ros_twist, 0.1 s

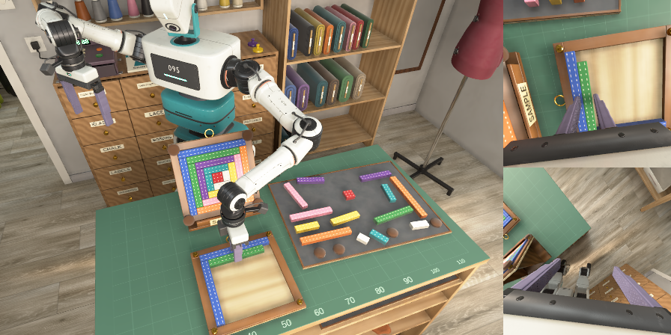R 424 -117 343, 0 0 -100, 0 -100 0, 128. L 470 430 37, -1 1 -100, 67 74 0, 32. Base. Camera 962 762 939, -64 -36 -68, -49 87 0

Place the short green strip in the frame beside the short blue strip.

right_twist: {linear: {x: 0.000, y: 0.000, z: 0.000}, angular: {x: 0.00, y: 0.00, z: 0.00}}
right_gripper: {position: 0.128}
left_twist: {linear: {x: -0.025, y: 0.021, z: 0.095}, angular: {x: -0.04, y: -0.04, z: 0.00}}
left_gripper: {position: 0.035}
cmd_vel: {linear: {x: 0.000, y: 0.000}, angular: {z: 0.00}}
